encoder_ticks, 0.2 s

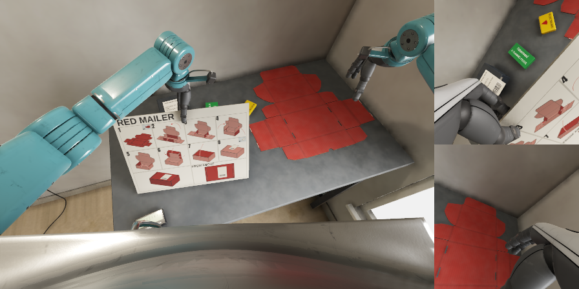R joints 39 50 -27 86 42 -78 31, 525 -425 1169, -11 3 -99, 95 -29 -12, 94, tips 15 -8 124, 21 101 126, 4 101 125. L joints 55 8 -56 66 36 -97 46, 483 85 1095, -50 8 -86, -87 -9 49, 3, tips 16 -37 124, 21 -55 126, 4 -56 125. Torso joints 566. Base. Camera 82 -3 1607, 50 -2 -86, -4 -100 0
2494,2613,1735,3026,2523,1161,2402,94,15,-8,124,21,101,126,4,101,125,2669,2135,1408,2804,2459,948,2569,3,16,-37,124,21,-55,126,4,-56,125,566,0,0,2048

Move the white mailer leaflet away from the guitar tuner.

2494,2613,1735,3027,2523,1161,2403,94,15,-7,125,21,101,126,4,101,126,2669,2135,1408,2805,2459,947,2569,0,15,-41,124,21,-51,126,4,-51,125,566,0,0,2048
